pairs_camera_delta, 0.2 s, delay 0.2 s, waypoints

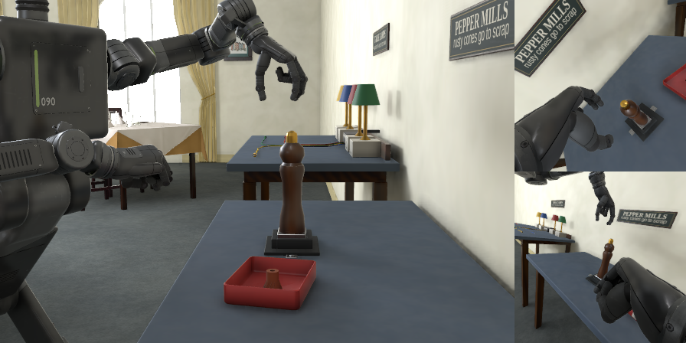R -202 30 1133, 23 65 72, 80 -55 24, 0, tips 21 44 80, 17 48 124, 6 43 75, -10 41 66, -22 39 60. L 49 -175 1299, 1 99 14, -94 -4 33, 60, tips 15 -9 124, 24 -84 125, 7 -85 125, -10 -40 66, -22 -39 60. Base. Camera 355, -1 -99 -14

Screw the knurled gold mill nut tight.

done
